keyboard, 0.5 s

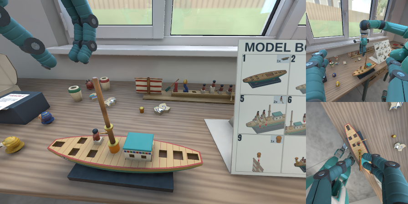R -129 34 179, 1 100 -4, 49 3 87, 24, tips 0 -21 146, 12 20 146, -12 21 147. L -391 -142 -50, 63 11 77, 77 0 -64, 126, tips 0 75 145, 12 -74 147, -12 -74 147. Base. Head -20 33. Camera 290, 0 55 84, 100 0 0

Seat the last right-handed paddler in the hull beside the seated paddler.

R> d87 r57 w37 i6 q25 l1
